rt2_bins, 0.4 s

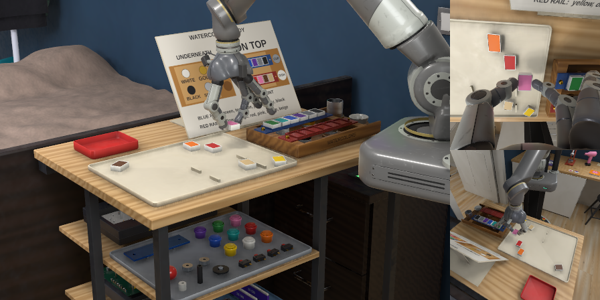R 615 -56 90, -1 -3 -100, -30 -95 4, 26, tips 0 -26 176, 30 118 163, 0 24 178, -30 113 166. Camera -444 1458 639, 55 -77 -33, -82 -58 -1

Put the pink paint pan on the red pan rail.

0 78 68 140 128 128 131 236 128 128 128 128 128 128 128 128 128 128 128 128
